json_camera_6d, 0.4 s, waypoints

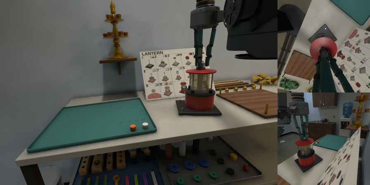R 262 -123 583, 7 95 31, -99 2 15, 30. Base. Camera 286, -7 -95 -30
{"arm": {"position": [0.262, -0.123, 0.583], "rotation": [-0.138, 0.314, -0.939, -0.988, 0.024, 0.153], "gripper": 0.030}, "base": [0.000, 0.000, 0.000]}

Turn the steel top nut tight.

{"arm": {"position": [0.261, -0.124, 0.583], "rotation": [-0.138, 0.314, -0.939, -0.988, 0.023, 0.153], "gripper": 0.045}, "base": [0.000, 0.000, 0.000]}
